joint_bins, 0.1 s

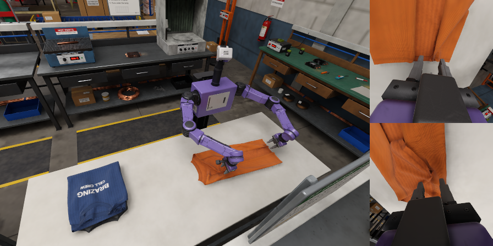R joints 83 28 95 63 -45 -123 -7, 584 -190 905, -22 3 -97, 97 -9 -22, 40. L joints 82 42 95 70 48 133 65, 537 283 902, -36 -4 -93, -93 9 36, 40. Torso joints 729. Base. Camera 1046 -778 1909, -65 35 -67, 42 91 7

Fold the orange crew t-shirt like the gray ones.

128 128 128 128 128 128 128 110 128 128 128 128 128 128 128 110 128 128 128 128
